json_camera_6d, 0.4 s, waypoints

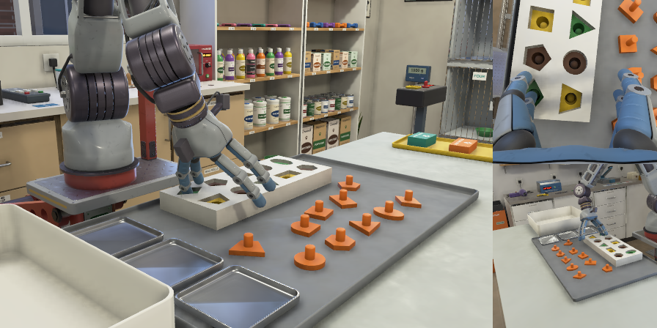R -33 40 822, 34 75 57, 83 5 -56, 126, tips 18 -74 147, 18 74 147, -18 74 147, -18 -74 146. Base. Camera 318, 1 -96 -27
{"arm": {"position": [-0.033, 0.040, 0.822], "rotation": [0.448, -0.661, 0.601, 0.827, 0.052, -0.560], "gripper": 0.126, "thumb": [0.018, -0.074, 0.147], "index": [0.018, 0.074, 0.147], "middle": [-0.018, 0.074, 0.147], "ring": [-0.018, -0.074, 0.146]}, "base": [0.000, 0.000, 0.000]}

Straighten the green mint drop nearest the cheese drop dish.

{"arm": {"position": [-0.033, 0.029, 0.820], "rotation": [0.446, -0.662, 0.602, 0.826, 0.045, -0.562], "gripper": 0.126, "thumb": [0.018, -0.074, 0.147], "index": [0.018, 0.074, 0.147], "middle": [-0.018, 0.074, 0.147], "ring": [-0.018, -0.074, 0.147]}, "base": [0.000, 0.000, 0.000]}
